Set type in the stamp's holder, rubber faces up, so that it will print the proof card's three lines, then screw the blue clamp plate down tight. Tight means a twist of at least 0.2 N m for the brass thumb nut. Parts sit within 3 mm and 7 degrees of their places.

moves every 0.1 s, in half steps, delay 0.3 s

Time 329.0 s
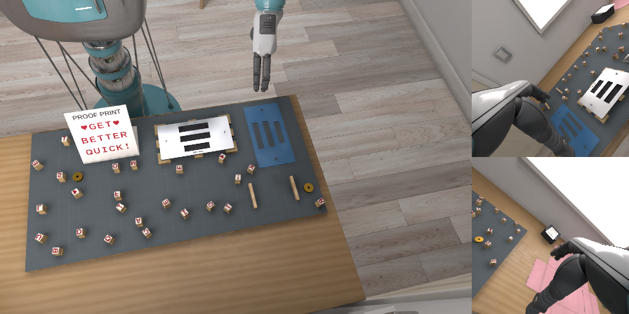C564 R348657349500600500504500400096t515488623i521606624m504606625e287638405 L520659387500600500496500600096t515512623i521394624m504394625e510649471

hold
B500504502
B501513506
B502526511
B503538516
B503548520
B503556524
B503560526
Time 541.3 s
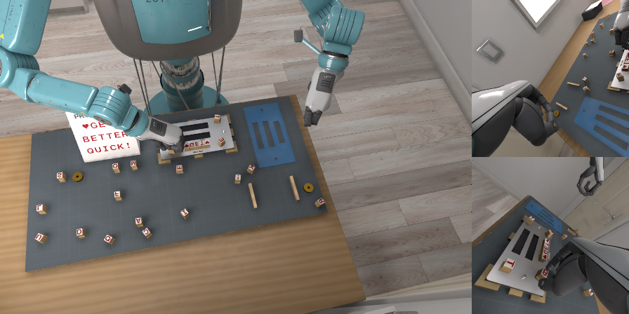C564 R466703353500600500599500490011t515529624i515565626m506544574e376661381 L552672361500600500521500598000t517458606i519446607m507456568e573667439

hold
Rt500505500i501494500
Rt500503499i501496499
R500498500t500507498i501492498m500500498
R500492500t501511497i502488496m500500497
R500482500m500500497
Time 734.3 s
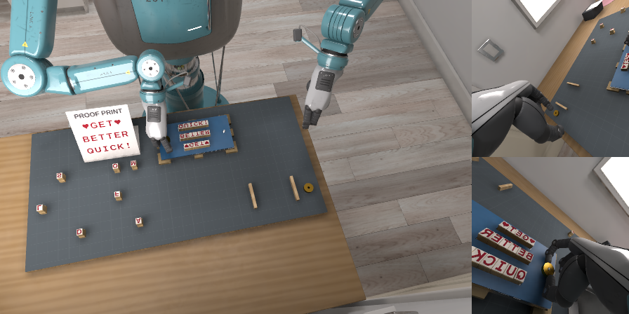C564 R460711362501600500495500400007t511532606i528563608m506545563e388663378 L552672362500600500520500598022t515479624i515427625m506457574e596617446

hold
hold
hold
R496504499502502500500t507513495i500485493
R496500499502500500500t502504498i499495498
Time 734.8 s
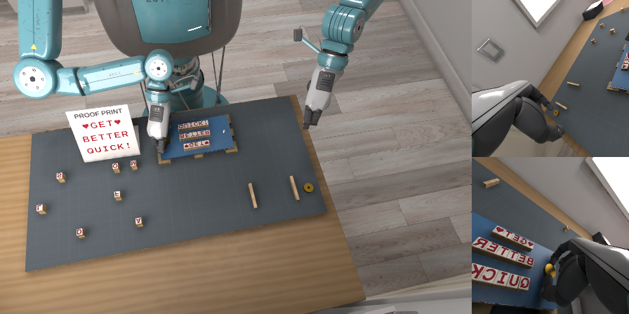C564 R460711362501600499482499402009t516530606i521564608m506545563e392666379 L552672362500600500520500598022t515479624i515427625m506457574e596617446

R496498499t500499500i500501500
R496498499500498502500
R498498500500486500500t499498500i500502500
R500500498500470500500t499497501i500502500e473478490
R500500498500454500500t499496501i500504500
R500500498502444500500t500497500
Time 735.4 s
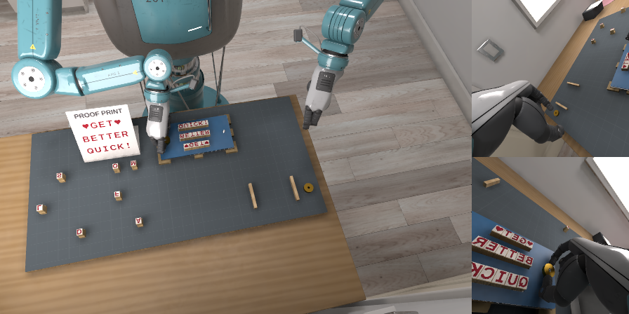C564 R460711362500600500484500401011t516529607i521565608m506545563e391665379 L552672362500600500520500598022t515479624i515427625m506457574e596617446

R498502500502448500500i499502500m500499502
R498500498500458500500m500499503
R500500500500476500500m500499506
Rt501500500i499500500
Ri498500500m500500505
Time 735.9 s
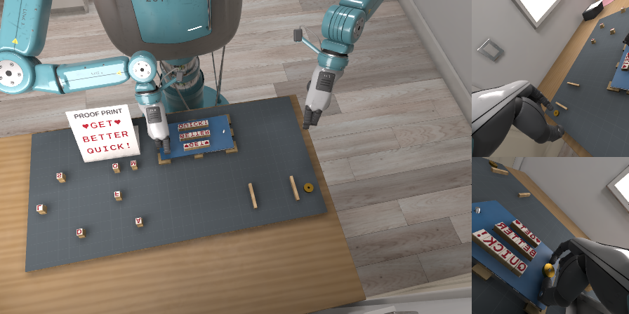C564 R460711362500600500523500403017t515525607i521569608m506545563e381659376 L552672361500600500520500598022t515479624i515427625m506457574e596617446

hold
Rm500500502
Rm500500502
Rm500500501
Rt501505500i500495500m500500503
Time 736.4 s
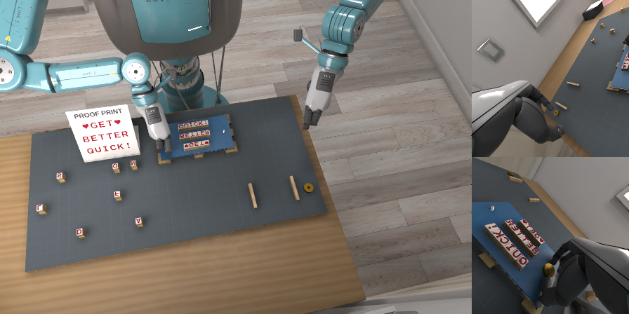C564 R460711362500600500533500406017t516525607i518569608m506544570e379657376 L552672361500600500520500598022t515479624i515427625m506457574e596617446

hold
Ri500495500
Ri500500499
R500500500t500501498i500495498m500500499
Rt501506496i502491495m500500497
Rt501510495i502487494
Rt501509496i502490495m500500497
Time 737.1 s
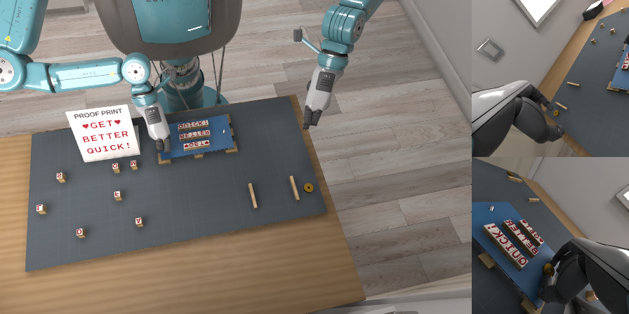C564 R460710362500600500533500406011t517529607i518566608m506544574e379657376 L552672361500600500520500598022t515479624i515427625m506457574e596617446

Rm500500497
Rm500500497
Ri502489495m500500497
Rm500500497
hold
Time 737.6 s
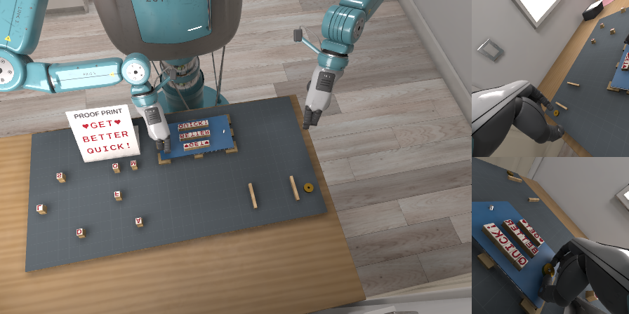C564 R460711362500600500533500406010t517529606i518565607m506544569e379657376 L552672361500600500520500598022t515479624i515427625m506457574e596617446

Rt501511495i502488494m500500497
R500504500500508500500t502513494i503486492e507502497
R500510500500516500500i503485492m500501498e514510500
R500510500500522500500t502516493i503482491m500501498e518514503
R500510500500522500500t503517493
